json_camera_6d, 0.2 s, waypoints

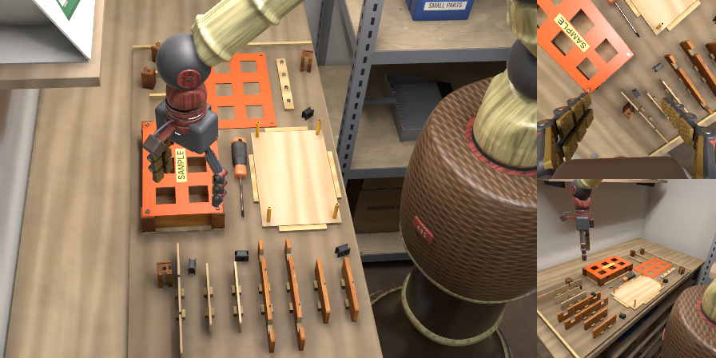R -137 10 1312, -5 65 76, 84 43 -32, 104. Base. Camera 1208, 5 -65 -75
{"arm": {"position": [-0.137, 0.010, 1.312], "rotation": [0.533, -0.622, 0.574, 0.845, 0.431, -0.317], "gripper": 0.104}, "base": [0.000, 0.000, 0.000]}

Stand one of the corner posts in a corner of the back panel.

{"arm": {"position": [-0.138, 0.022, 1.326], "rotation": [0.533, -0.621, 0.575, 0.845, 0.431, -0.317], "gripper": 0.104}, "base": [0.000, 0.000, 0.000]}
